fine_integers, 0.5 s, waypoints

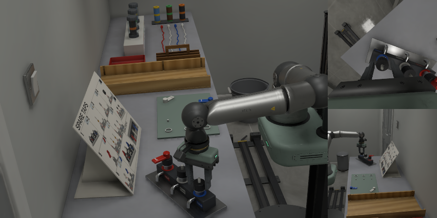R 417 430 891, 0 0 -100, 84 -54 0, 46. Base. Camera 488 1516 1710, 1 -89 -46, -100 3 -8
41711,42983,89090,27560,15050,-43,4611,0,0,0

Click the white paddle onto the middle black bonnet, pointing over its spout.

41724,42827,90491,27628,14932,-43,4597,0,8,0
